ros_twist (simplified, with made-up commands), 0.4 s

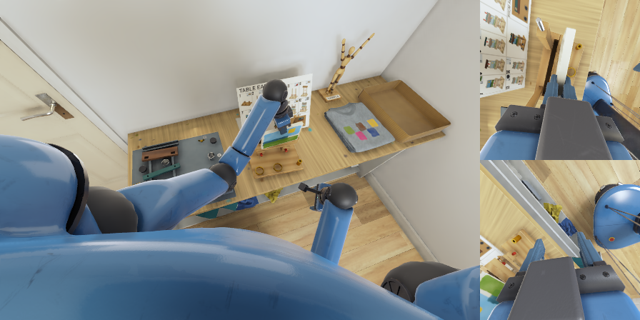R 360 -245 889, 25 -3 -97, -97 2 -25, 66. L 593 -62 1008, 16 -29 -94, -88 -47 -1, 13. Base. Camera 94 13 1593, 47 10 -88, 21 -98 0

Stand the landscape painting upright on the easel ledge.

right_twist: {linear: {x: 0.000, y: 0.000, z: 0.000}, angular: {x: 0.00, y: 0.00, z: 0.00}}
right_gripper: {position: 0.066}
left_twist: {linear: {x: 0.062, y: 0.007, z: 0.007}, angular: {x: 0.14, y: 0.11, z: -0.15}}
left_gripper: {position: 0.000}
cmd_vel: {linear: {x: 0.000, y: 0.000}, angular: {z: 0.000}}
